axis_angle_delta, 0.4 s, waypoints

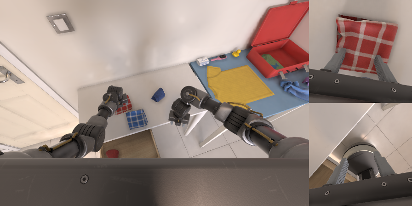R 426 -144 832, -2 -6 -100, -25 -97 7, 60. L 585 235 785, 16 6 -99, 34 -94 0, 66. Base. Head 0 60. Camera 117 0 1625, 50 0 -87, 0 -100 0

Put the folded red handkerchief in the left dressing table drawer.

right position: 0.0 0.0 0.0
left position: 0.0 0.0 -0.6
